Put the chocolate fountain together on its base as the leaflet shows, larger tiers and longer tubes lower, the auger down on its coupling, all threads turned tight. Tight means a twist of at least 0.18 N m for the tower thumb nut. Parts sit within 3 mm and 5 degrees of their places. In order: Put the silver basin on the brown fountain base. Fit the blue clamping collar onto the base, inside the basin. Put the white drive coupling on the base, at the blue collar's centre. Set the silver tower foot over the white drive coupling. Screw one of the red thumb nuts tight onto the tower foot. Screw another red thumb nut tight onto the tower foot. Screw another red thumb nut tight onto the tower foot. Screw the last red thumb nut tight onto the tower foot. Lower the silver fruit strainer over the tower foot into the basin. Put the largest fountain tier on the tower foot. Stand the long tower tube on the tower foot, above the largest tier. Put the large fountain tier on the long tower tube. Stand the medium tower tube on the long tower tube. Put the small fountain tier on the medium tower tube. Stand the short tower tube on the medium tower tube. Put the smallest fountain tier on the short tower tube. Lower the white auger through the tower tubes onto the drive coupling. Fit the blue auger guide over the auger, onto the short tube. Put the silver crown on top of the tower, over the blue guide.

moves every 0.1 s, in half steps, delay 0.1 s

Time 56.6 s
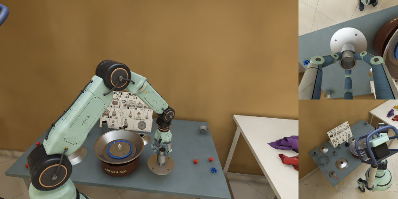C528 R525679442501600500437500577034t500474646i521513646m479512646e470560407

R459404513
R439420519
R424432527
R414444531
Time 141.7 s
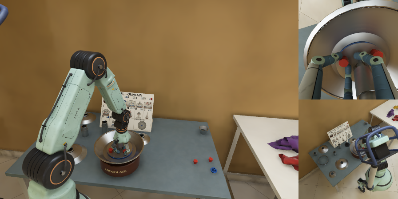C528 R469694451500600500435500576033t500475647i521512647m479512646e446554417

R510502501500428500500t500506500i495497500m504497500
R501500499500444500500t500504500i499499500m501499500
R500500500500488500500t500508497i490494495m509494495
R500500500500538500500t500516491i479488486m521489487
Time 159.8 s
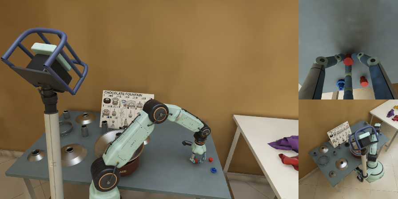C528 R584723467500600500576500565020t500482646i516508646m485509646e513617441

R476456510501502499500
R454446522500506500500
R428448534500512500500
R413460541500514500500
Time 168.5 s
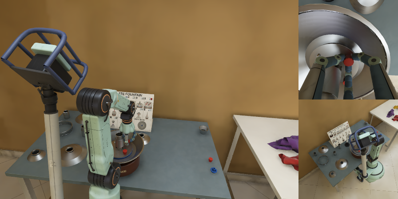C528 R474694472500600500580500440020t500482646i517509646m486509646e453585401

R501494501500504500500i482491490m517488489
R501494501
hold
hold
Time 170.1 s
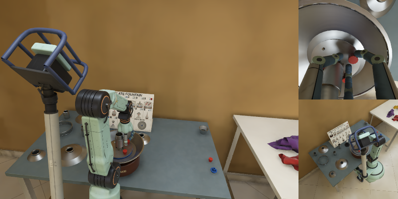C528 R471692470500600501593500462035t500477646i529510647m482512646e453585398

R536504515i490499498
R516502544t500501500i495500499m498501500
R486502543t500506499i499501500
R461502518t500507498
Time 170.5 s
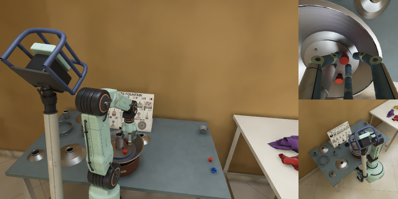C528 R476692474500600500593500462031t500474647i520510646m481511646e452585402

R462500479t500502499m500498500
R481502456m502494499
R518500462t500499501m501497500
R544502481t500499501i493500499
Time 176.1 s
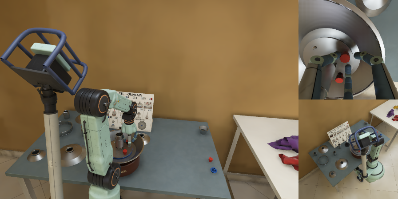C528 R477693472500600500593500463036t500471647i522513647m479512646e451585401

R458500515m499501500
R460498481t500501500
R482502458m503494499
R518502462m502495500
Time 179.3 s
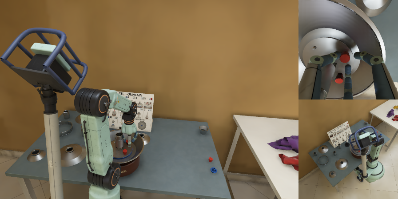C528 R477693474500600500593500463035t500472647i521512647m479512647e452585404

R458502515t500504499
R460498481t500501500
R482500458m503493499
R518500462m502495499
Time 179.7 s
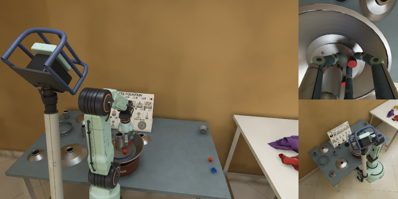C528 R471694473500600500593500463035t500476646i522512647m477515647e454585402

R544502481m501498500
R537502516i492500498m500499500
R515500545i497500499
R485502541i499500500
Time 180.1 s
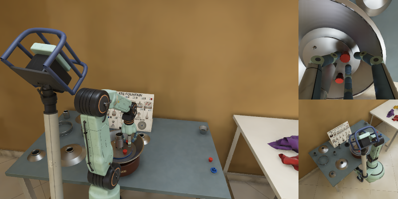C528 R476693472500600500593500463036t500471648i521512646m479512647e451585401

R459502516t500504499
R460500481t500501500
R481500459m503494499
R519500463m502495499
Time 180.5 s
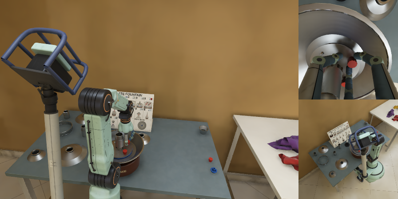C528 R471694473500600500593500463035t500476647i522512647m478514647e454585402

R544500481m501498500
R537500516i493501498m500499500
R518500542i497500499
R498502525i499500500
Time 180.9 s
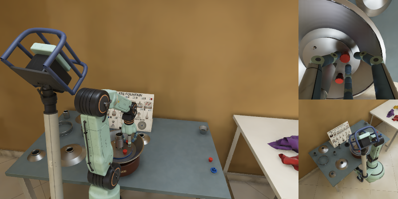C528 R477694472500600500593500463036t500471648i521512647m479512647e451585401

R479502493t500505498
R479500485t500501499
hold
hold
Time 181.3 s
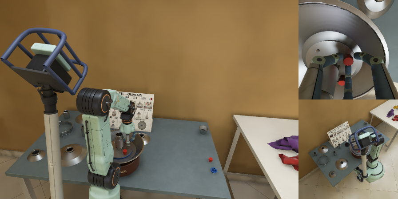C528 R474694472500600500593500463032t500476646i521512647m479512647e453585402

hold
R516498513
R523496522500498500500
R495498520
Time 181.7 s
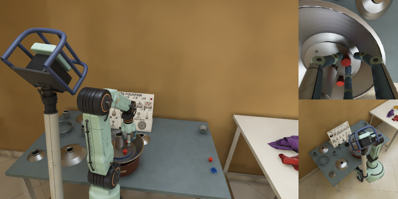C528 R476694474500600500593500463033t500476646i521512647m479512647e453585403

R462500508
R462500479
R482500458m502490499
R518500462
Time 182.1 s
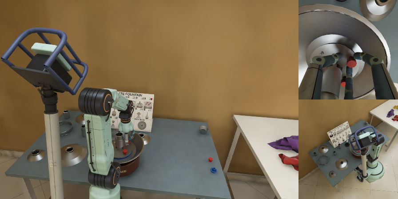C528 R471693473500600500593500464035t500476646i522512647m478515647e454585402

R542502482m501499500
R537502516i493501498
R516500544m500501500
R486502540
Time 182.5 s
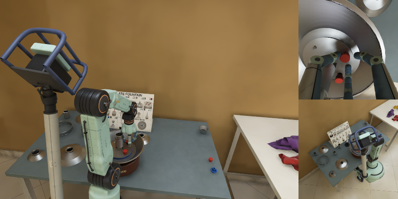C528 R477693472500600500593500464036t500471647i521512647m479512647e451585401

R459502516t500504499
R460498481t500501500i501500500
R481500456m501491498
R518500462
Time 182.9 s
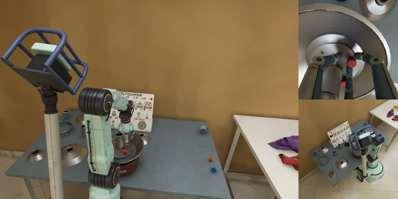C528 R471693473500600500593500464035t500476646i522512646m478515647e454585402

R542502482i495501500
R538502518i492500499
R515500545t500501500i497500500m500501501
R485500541
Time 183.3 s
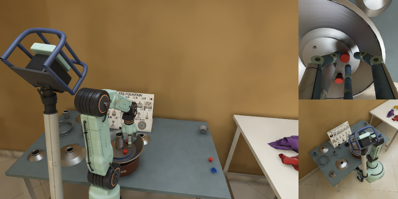C528 R477693472500600500593500464036t500470648i521512647m479512646e451585401

R459500516t500504499i500501500
R462500479t500501500
R481500456m500490499
R516500463m501493498
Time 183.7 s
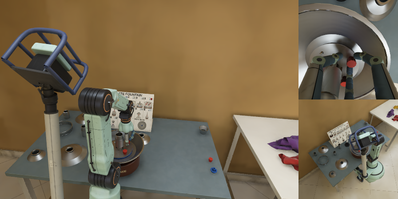C528 R471694473500600500593500464035t500476647i522512647m478515648e454585402

R542500482m501498499
R537500516i493501499
R516500544
R486502543t500505498
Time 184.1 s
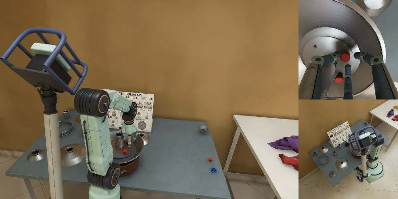C528 R477693472500600500593500464037t500471648i521513647m479512646e451585401

R459502516t500505498
R460498481t500501500m500498500
R481500459i501500500m503494499
R518500464m502495499
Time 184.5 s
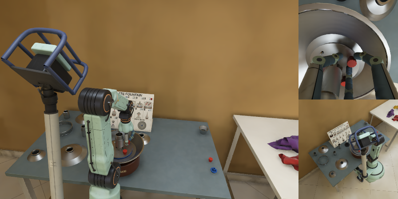C528 R471693473500600500593500464035t500476647i522512647m478514647e454585402

R544502481i496501499m501498500
R538502515i493501498
R518500542i497500499
R498500528t500506498i499500500
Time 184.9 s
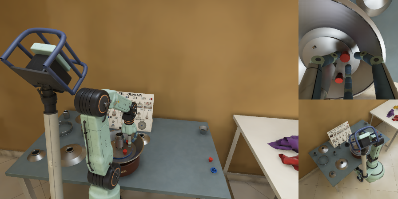C528 R477693472500600500593500464037t500470648i522512646m479512647e451585401

R480500495t500505498
R480498486t500501499
R491500494
hold
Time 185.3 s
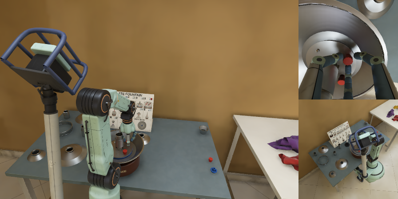C528 R474693473500600500593500464032t500476646i521512647m479512647e453585402

hold
R516502510
R523502519
R493502518
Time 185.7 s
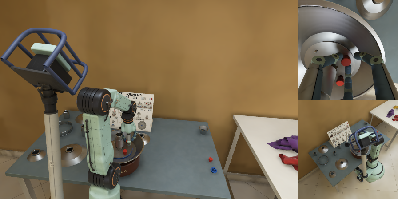C528 R476694474500600500593500464033t500476646i521512647m479512647e453585403

R460500506
R462500479500500500500m500497499
R482500458m503494498
R518500462m502495499
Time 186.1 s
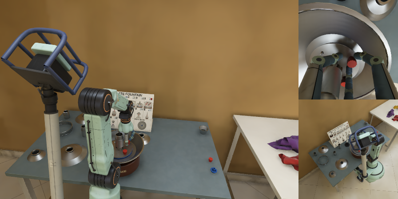C528 R471694473500600500593500464035t500476646i523512647m478514647e454585402

R544502478m500498500
R534502500i492500498m499499500
R516500515i497500499
R509500523i499500500
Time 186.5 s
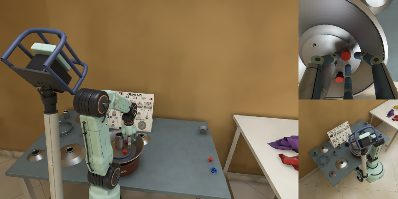C528 R476694469499600500593501464036t500471647i522512647m479512647e451585400

R509500525t500507499
R507500527t500508498
R503500520t500509498
R489500500t500508498
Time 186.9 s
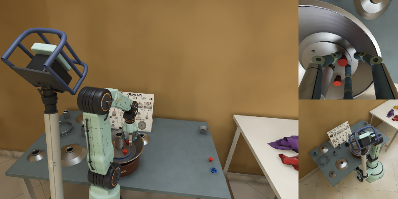C528 R477694474500600500593500464034t500474647i521512647m479512646e452585404

R476500485500494500500t500504499i498499500m501500500
R480500483500458500500t500501500i499500500
R493502493500428500500i495497500m505497500
R500502500500446500500t500502500i497498499m503498499
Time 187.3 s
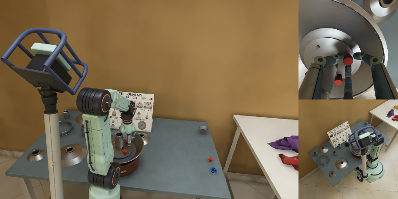C528 R474694472500600500599500483030t500478646i520512647m479512646e453585402

R500500500500486500500t500510496i487492493m513493494
R500500500500538500500t500504500i496497500m504498500
R500500500500578500500t500499500i500500501m498501501
R500498500500594500500t500509496i487494494m509493495
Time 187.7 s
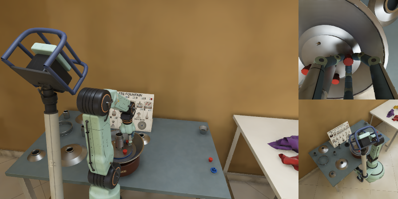C528 R474694472500600500598500480022t500480646i518508646m485511646e453585402

R500500500500590500500t500511495i484494492m512491493
R500500500500554500500t500504499i495498498m505498498
R500498500500514500500t500498501i502502501m498501501
R501500501500464500500t500495501i503504501m495501501
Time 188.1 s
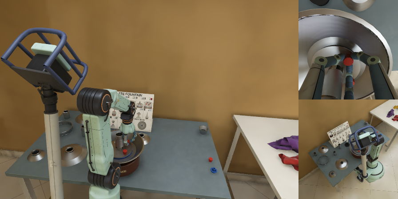C528 R474694472500600500576500435022t500481646i518506646m487512645e453585402

R500500500500424500500t500498500i500502500m497499500
R500500500500406500500t500498500i501502500m498500500
R500500500500410500500i501502500m498500500
R500500500500444500500m498500501
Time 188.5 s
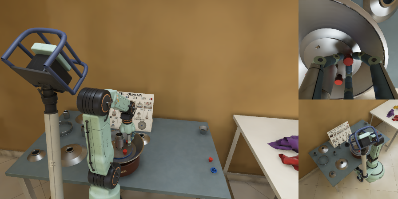C528 R474694473500600500599500484027t500478646i519509647m483512646e453585402

R500500500500482500500m498500501
Ri500501500
Rt500505500i494498500m504497500
hold
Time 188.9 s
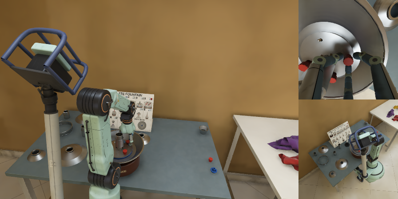C528 R474694473500600500600500500030t500477647i520511647m481512647e453585402

Rt500505500m504497500
Rt500500499i499499499
Rt500510496i486492493m512493494
Rt500519490i475486484m523486485
R500500500500502500500t500523488i471484480m527484481
R500500500500514500500t500518490i476487484m522487485
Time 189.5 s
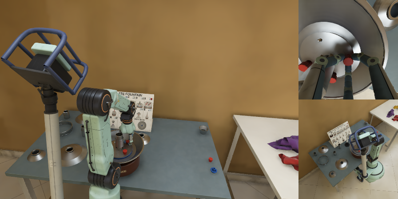C528 R474694473500600500600500500020t500482646i516509647m485509646e453585402

R500498500500528500500t500518491i477487485
R500498500500536500500t500519490i475486483m523486484
R500498500500538500500t500521488i471486480m525483481
R500498500500538500500t500523486i468485477m526481479
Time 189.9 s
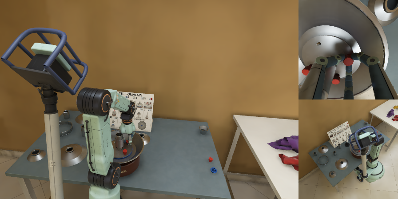C528 R474694472500600500599500483019t500482646i517507647m487510646e453585402

R501498501500538500500t500525486i466485476m526480478
R501498501500538500500i465486475m526479478
R501498501500536500500i465487476
R501498501500528500500m525478479
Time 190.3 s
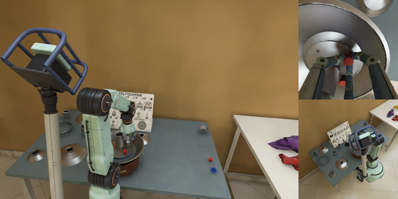C528 R474694472500600500590500457019t500483646i518506646m488511646e453585402

R501498501500518500500
R501498501500514500500i464488476m524477479
R501498501500514500500
R501498501500514500500
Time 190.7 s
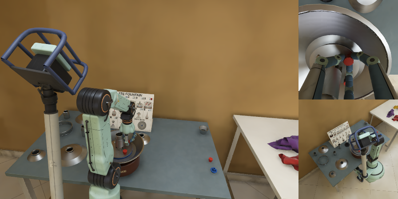C528 R474694472500600500582500443019t500483646i518506647m488511646e453585402

R501498501500512500500i464489475m524476478
R501498501500508500500
hold
Ri463490475m523476478
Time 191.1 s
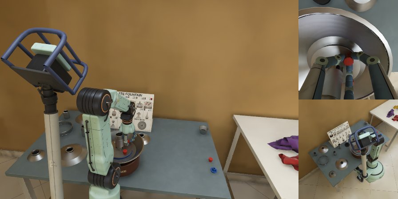C528 R474694472500600500578500438019t500483646i518506646m488511646e453585402

hold
Rt501519490i471489482m521483484
Rt500507497i489497496m507493496
Rt500499500i501500500m499500500
Rt500497500i502502500m497501500
Rt500495500i503503500m496502500
Rt500494500i504505500m493502500
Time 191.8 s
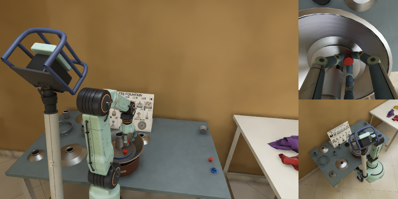C528 R474694472500600500578500437024t500480646i520506647m486512646e453585402

Ri503505500m493501500
R500500500t500498500i501503499m495500500
Rm498499500
Ri499501500
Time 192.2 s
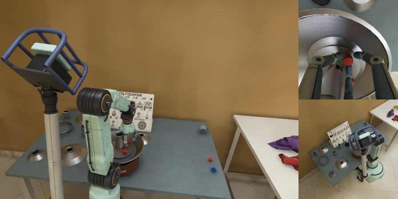C528 R474694473500600500578500437035t500474646i522512646m479513646e453585402

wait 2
R500488500t500499500i501501500m498501500
R500470500
R501444501
R506422503
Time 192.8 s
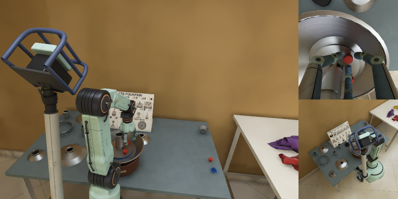C528 R474691473500600500578500437036t500474646i522513647m478513646e452585400

R520412511500496500500
R538420521499490499500
R561450534499480499500
R580492544499472501500
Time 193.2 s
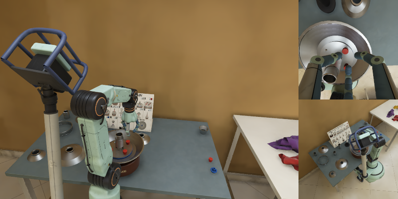C528 R478673475500600500580500440037t500473646i523513647m477514646e449585397

R590522545499470501500
R594536544499470499500
R595538537500470497500
R599540533501470499500
